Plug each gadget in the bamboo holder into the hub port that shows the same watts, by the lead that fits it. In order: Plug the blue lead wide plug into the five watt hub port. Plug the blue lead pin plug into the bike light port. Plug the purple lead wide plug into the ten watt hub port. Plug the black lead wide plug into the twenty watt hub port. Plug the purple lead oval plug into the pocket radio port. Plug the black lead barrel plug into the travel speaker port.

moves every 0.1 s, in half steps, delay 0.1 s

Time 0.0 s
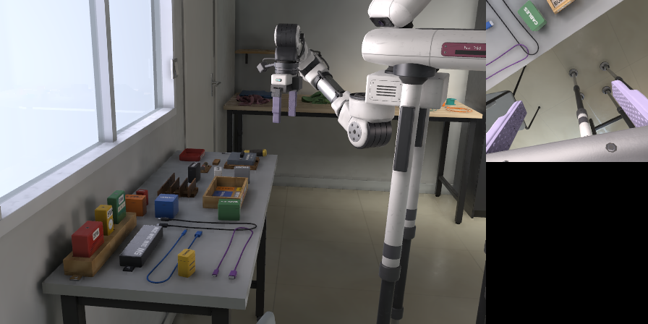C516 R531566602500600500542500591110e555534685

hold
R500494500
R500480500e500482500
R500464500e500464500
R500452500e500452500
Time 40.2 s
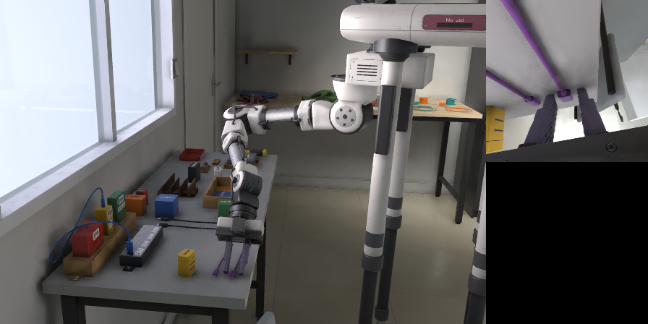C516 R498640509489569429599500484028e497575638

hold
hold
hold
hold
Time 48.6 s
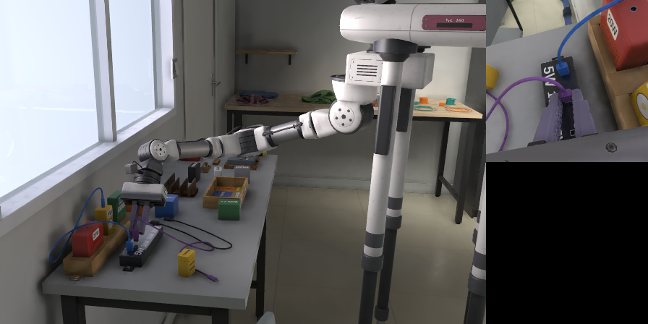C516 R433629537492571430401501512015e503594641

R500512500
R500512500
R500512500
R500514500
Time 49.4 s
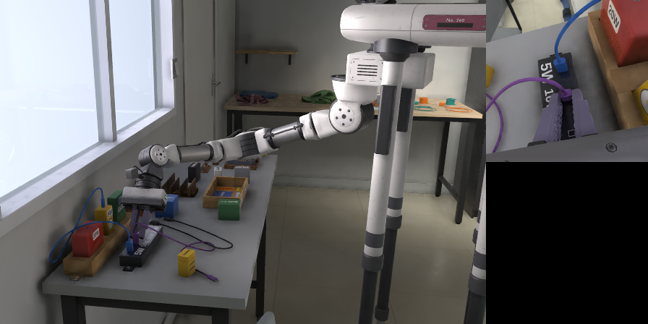C516 R433632537491570429401500512015e504596641

R500524500e498498499
hold
hold
R500514502
R500504502505500497512
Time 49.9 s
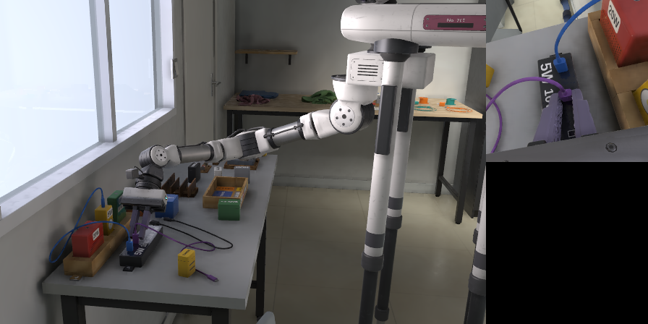C516 R433632537491570429401500512015e504596641

R500502502
hold
hold
hold
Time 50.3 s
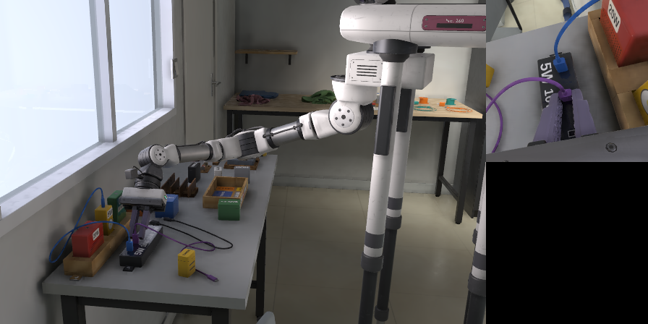C516 R433632537492571430401501512016e504596641

hold
hold
hold
R501494504
R501486512
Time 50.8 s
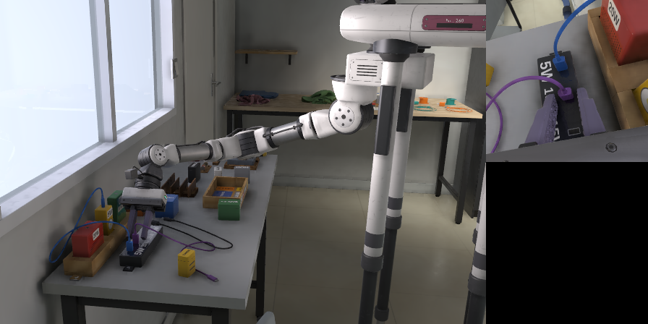C516 R433632537492571430401501512027e504595641

R503476522500498500500
R505468530504496499500
R505464530510494500500
R503464528514490499500
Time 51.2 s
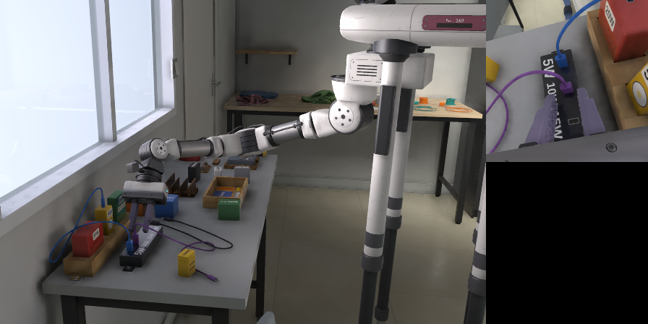C516 R434628541493572431401501511027e504593644

R504468524520484499500
R505472519527480500500e471438484
R506476517531478501500e470432479
R505478519531478501500
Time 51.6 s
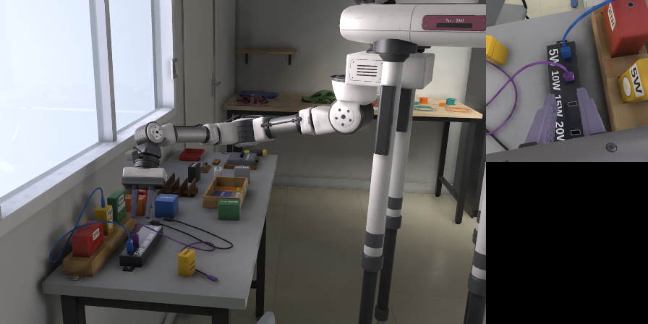C516 R435621547500581441400500501027e501583643

R506478523529478501500
R505482528530478503500
R506486532530478505500
R506488533530480505500
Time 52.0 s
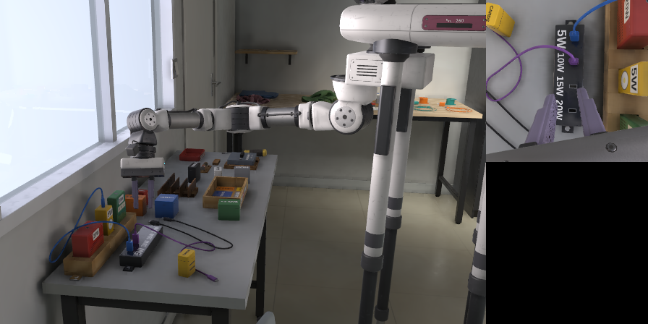C516 R436617551506592461401500485027e496572639

R507492535531480507500
R505496536531478507500
R505498536529478509500
R503498536527478510500
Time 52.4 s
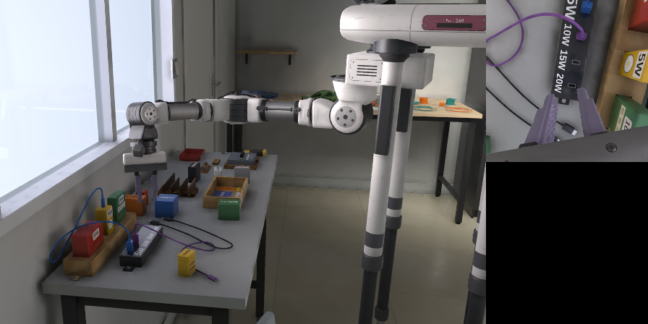C516 R438615558506598482405500470027e494564636

R503500536528478512500e500464500
R503502536528478512500
R502506534528478514500
R502508534526478514500
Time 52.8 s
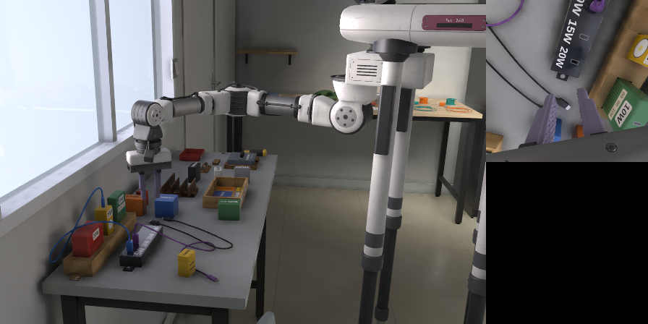C516 R438615566499600503411500455027e495558636

R502508533526478514500
R502508533525478517500
R499508531525478519500
R499510531523478519500
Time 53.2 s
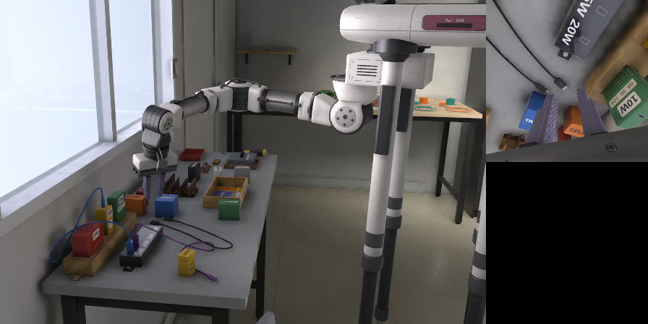C516 R439617573486597520419500441027e495554638

R498514527523478519500e506480509
R498514525521478520500e506480509
R497516523521478520500e506484509
R497516521520478522500
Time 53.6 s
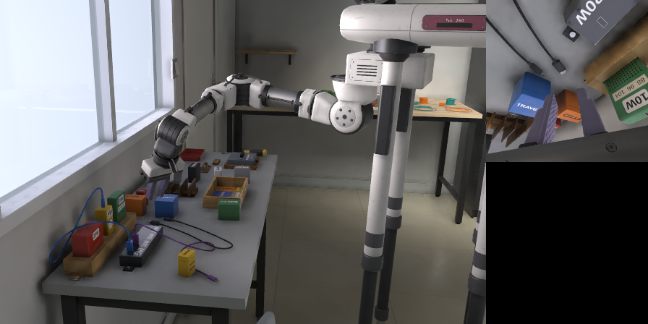C516 R438620579468589532430500429027e497550640

R497518519520480522500
R496518517518480524500
R495520512516478525500
R496522509516478523500
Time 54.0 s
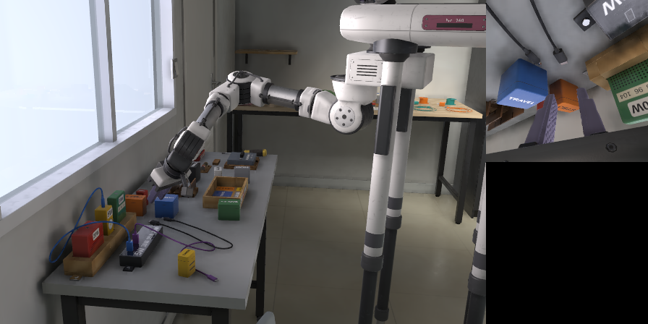C516 R438624583449578537441500419027e498548642

R497524505513482518500
R496524501510488514500
R498518500504492509500
R500512500503496505500
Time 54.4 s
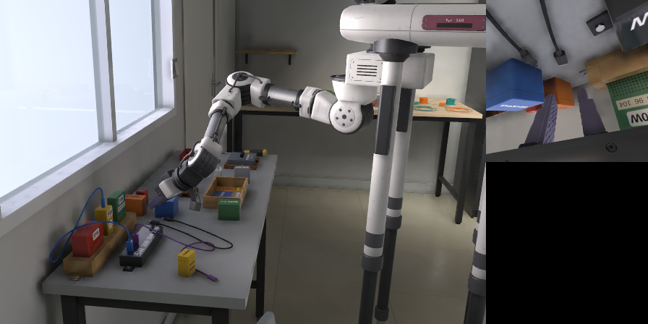C516 R437629584434566536452500412027e498550642

R500506500
R500504500500500500500
hold
R500500500
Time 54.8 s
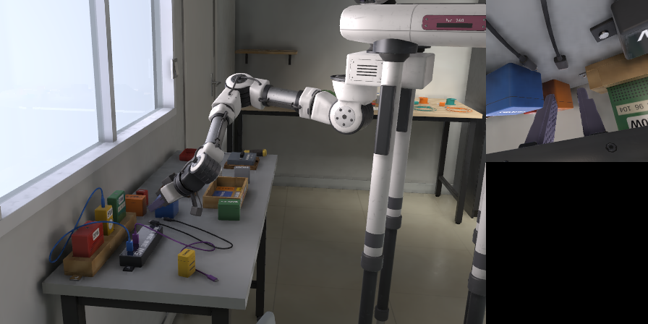C516 R437630584432564536454500411027e497551641

R500500498
R500510498500500498500
R500522500497500497500
R500536500497500495500e498516500
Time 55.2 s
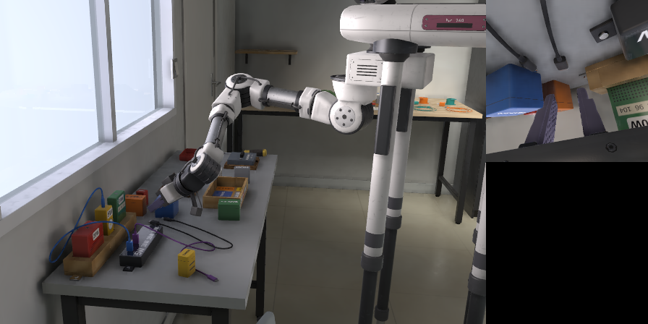C516 R437631584432565536454500411027e497551641

R498546500496500493500e498518499
R498544499496500493500
R500536500
R500522500
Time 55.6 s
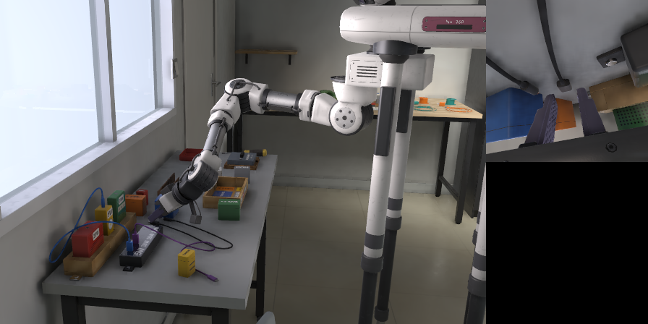C516 R436640584435568534454500411027e497555641

R502514500
R500508500
hold
R500508500500500498473
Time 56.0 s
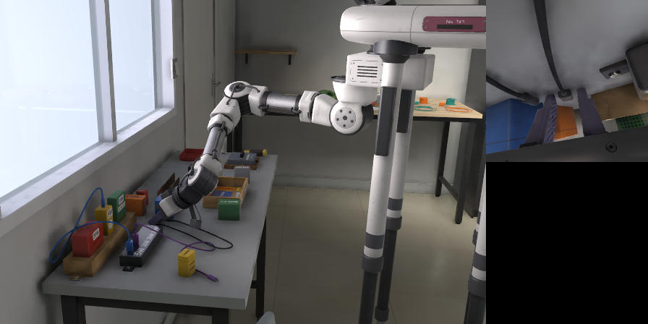C516 R436642584435568534453499412027e496557640

hold
hold
hold
hold
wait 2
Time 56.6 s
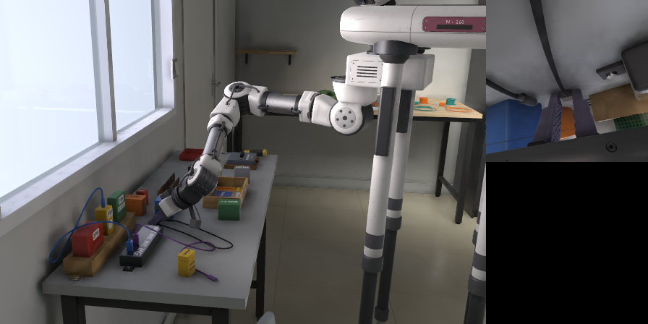C516 R436642583435568533453499411015e496557640

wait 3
R501500506
R501490506
R503476503499504494500
R502464500496508491500
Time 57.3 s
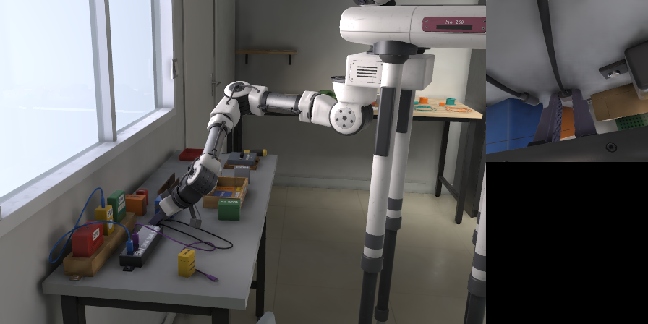C516 R436641584436569533453500412015e497557641

R504462499490514484500
R504466499487520479500
R506472499484524475500
R507474496482524476500e500494502
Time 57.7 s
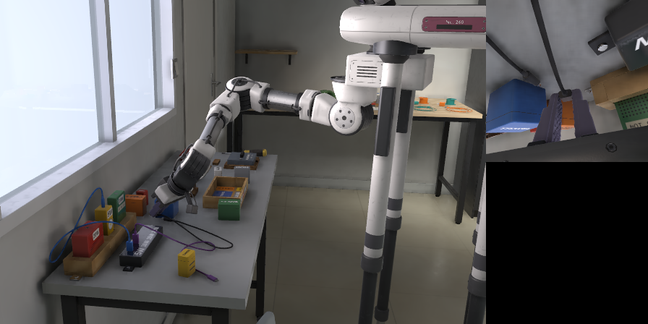C516 R437634584447577534445500416015e498553642

R507476496480524476500e500496502
R507476494480524478500
R506478492480524478500
R504474491478524479500
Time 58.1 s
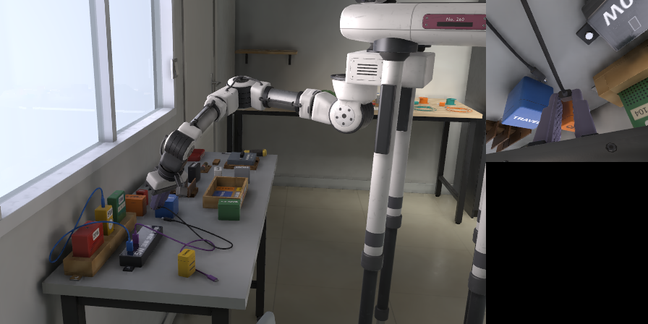C516 R439629583467589530432500427015e498553643

R503474489476524479500
R505476486477522481500
R504476484475522483500
R502476485475524483500
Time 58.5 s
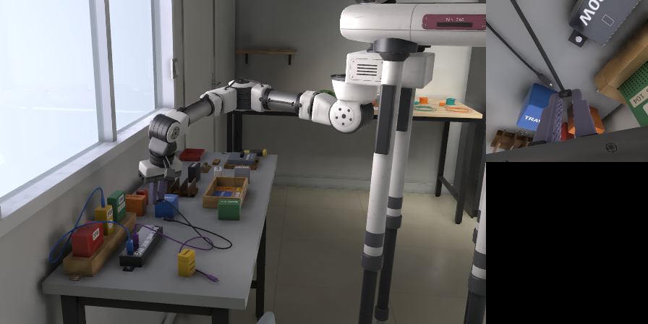C516 R439623580486597519420500440015e498555644

R502474483473526484500e504510507
R501476479471524484500e504510507
R499476478472524486500
R498476476472524488500
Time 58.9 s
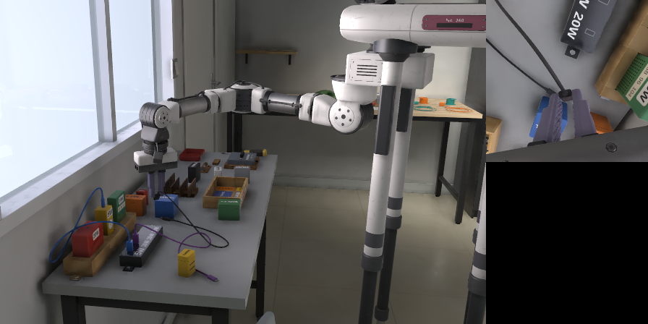C516 R440618577499600502411500454015e499557645

R498478474473524490500
R497482472471524491500
R495486470471522491500
R494490468471522493500
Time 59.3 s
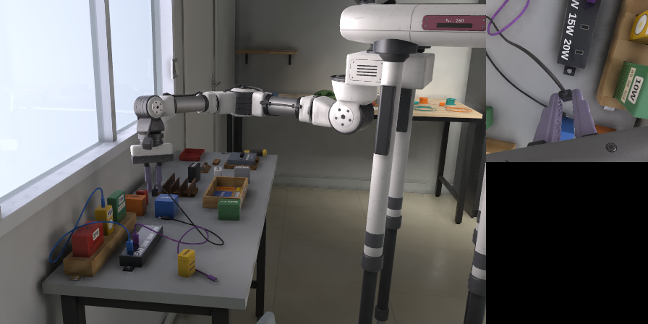C516 R439613571506598481404500471015e500562647

R494494467470522495500
R492500469470524497500e512536516
R493510473470524497500e515536519
R494516475471522499500
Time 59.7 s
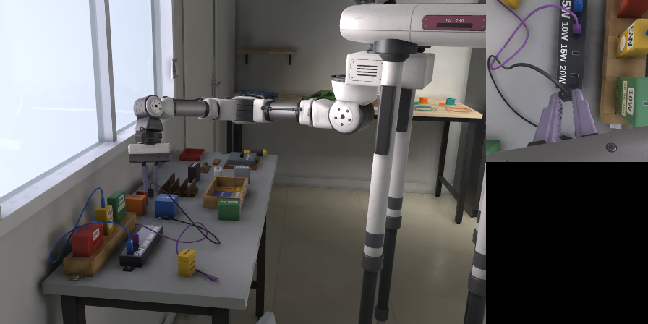C516 R438611565506592460401500487015e501569649

R495524481471522501500
R496526484471522501500
R498526490475518500500
R498526492482512500500
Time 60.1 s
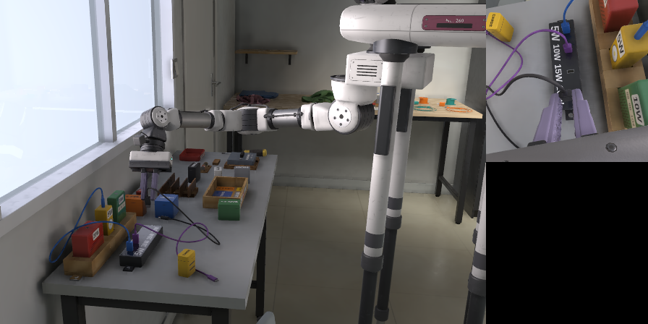C516 R437615561498581442400500503015e506579654

R499522496490508500500
R500516500496504501500
R500508500
hold
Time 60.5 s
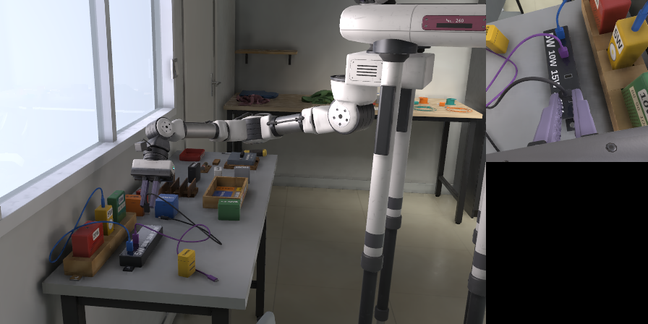C516 R436620560494576435400500510015e509586655

R500500500500500500500
R500500500
hold
R500506498
R500514498498500500500
R499524496498502500500
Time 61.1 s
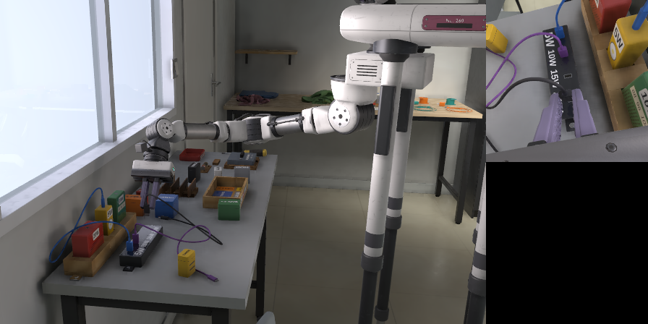C516 R436620560494576435400500510015e510586655

R497530497499502502500e506514501
R497528497499502502500e506512501
R498518499e504510499
R500510498e502506500
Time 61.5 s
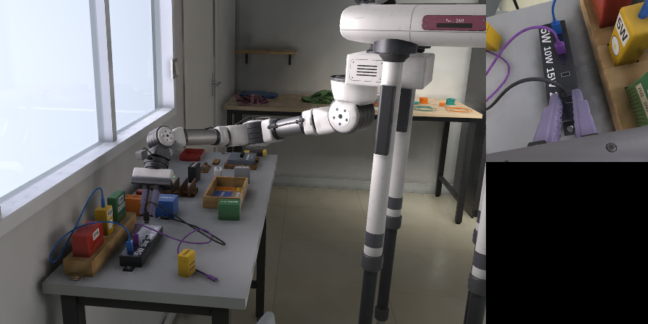C516 R436626559492575434401499511015e511589655

Re500500500
hold
hold
hold
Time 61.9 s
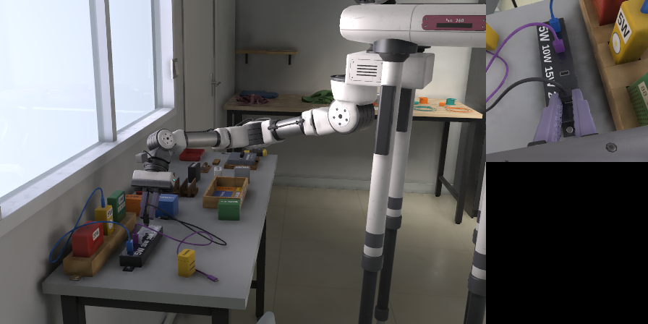C516 R436627559492575434401499511015e511590655

R500504500
R500508500498500500500
R500510500
R500510502
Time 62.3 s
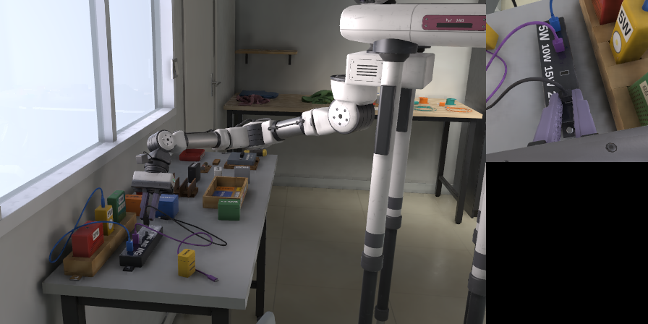C516 R436628559492574433401499511015e511591655

R500510500
R500510500
R500510500
R500514500
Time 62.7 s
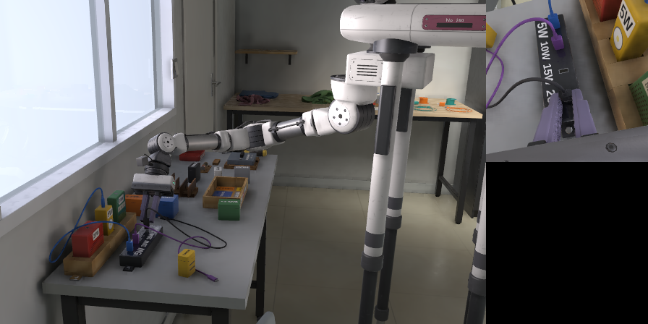C516 R436630559491574433401499511015e511592655

R500516500
R500518500
R500522500
R500526500
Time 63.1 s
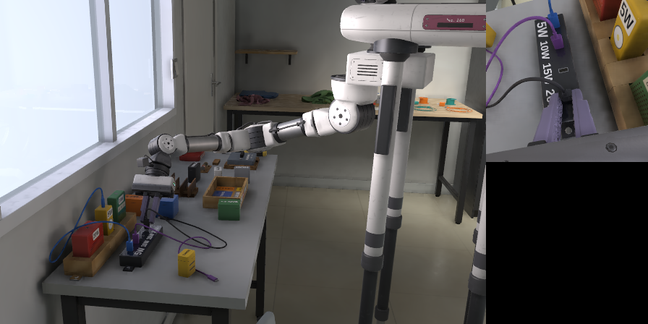C516 R436630559491573432401498511015e512593655

R500528498
R500530498
R500530498
hold
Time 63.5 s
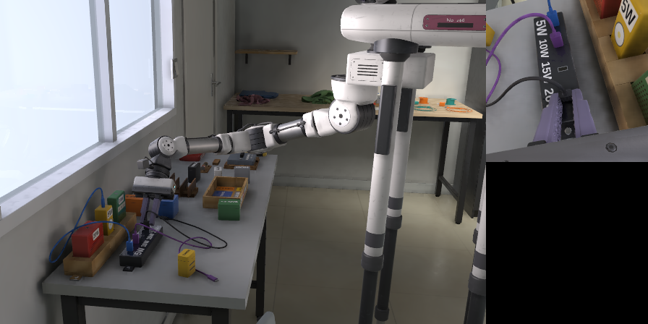C516 R436632559491573432401498511015e512594655

hold
R502512500
R502502501505500497512
R502500501
hold
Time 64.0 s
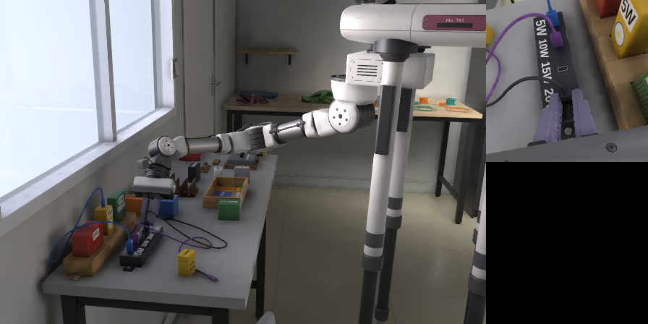C516 R436632559491573433401499512015e512594655

hold
hold
hold
R501494506
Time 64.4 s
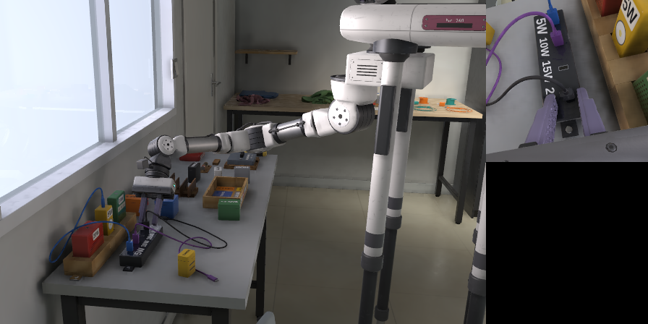C516 R436632559492574433401499511027e512593654

R501486512e502488510
R501474522e506482517
R503464528502502500500e510478522
R505456528504508501500e508472525
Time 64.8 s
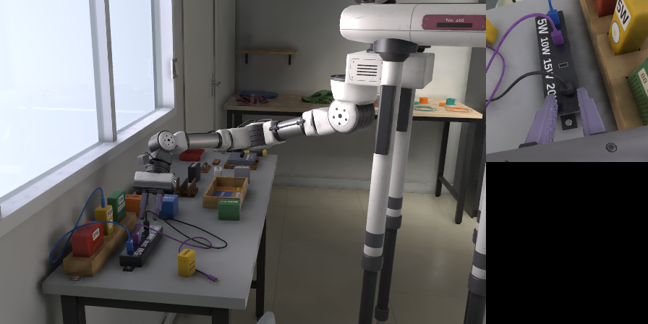C516 R436628562492574434401499512027e512591656

R504454524508514500500
R503454514512522497500
R505456503516528496500
R508462492517530496500
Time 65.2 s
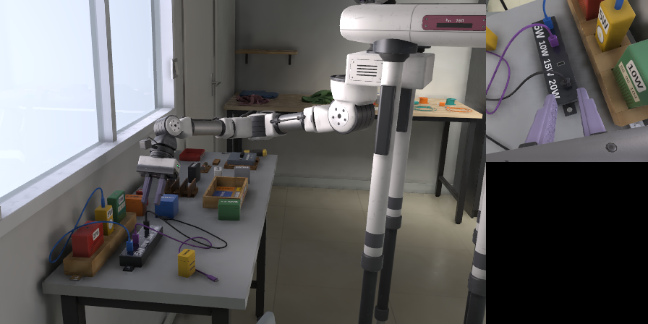C516 R437618566485579440403499523027e514584661

R513466485517530494496
R515472478515532494500e479438491
R517476475515532494500
R520480472517532492500
